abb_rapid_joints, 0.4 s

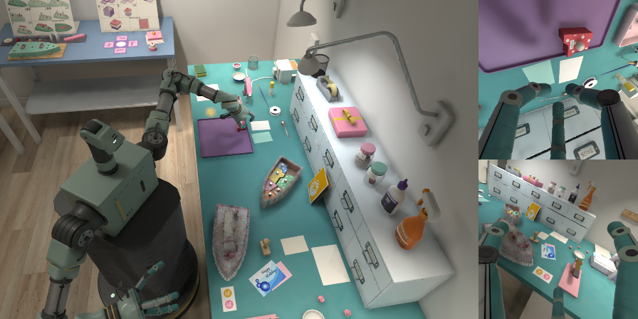R joints 5 47 23 138 -98 65 -118, 400 -216 275, 57 82 -7, 81 -58 -12, 142, tips 0 -82 147, 71 41 147, -71 41 147. L joints 73 117 -82 113 -141 81 132, 223 725 126, 19 51 -84, -88 47 9, 24, tips 0 20 146, 17 -10 147, -18 -10 147. Torso joints 253. Base. Camera 717 -453 1304, -27 59 -76, 90 44 3
T_ROB_R: MoveAbsJ [4.9,47.2,22.5,138.2,-97.7,64.7,-117.7], vmax, fine, tool0;
T_ROB_R: g_MoveTo 142.1;
T_ROB_R: Set_thumb [0.0,-81.8,146.7];
T_ROB_R: Set_index [70.7,40.8,146.7];
T_ROB_R: Set_middle [-70.7,40.8,146.7];
T_ROB_L: MoveAbsJ [72.9,117.3,-82.4,112.8,-140.7,81.0,131.9], vmax, fine, tool0;
T_ROB_L: g_MoveTo 24.5;
T_ROB_L: Set_thumb [0.0,20.5,146.4];
T_ROB_L: Set_index [17.2,-10.0,146.6];
T_ROB_L: Set_middle [-17.7,-10.1,146.8];
Set_torso [252.8];
Set_base [0.0,0.0,0.0];

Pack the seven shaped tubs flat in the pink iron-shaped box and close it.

T_ROB_R: MoveAbsJ [4.9,47.2,22.5,138.1,-97.7,64.7,-117.7], vmax, fine, tool0;
T_ROB_L: MoveAbsJ [72.4,120.6,-83.4,108.8,-136.5,80.6,129.0], vmax, fine, tool0;
T_ROB_L: Set_thumb [0.0,20.5,147.2];
T_ROB_L: Set_index [17.0,-10.1,146.2];
T_ROB_L: Set_middle [-17.6,-10.0,146.9];
Set_base [0.1,-0.1,0.0];
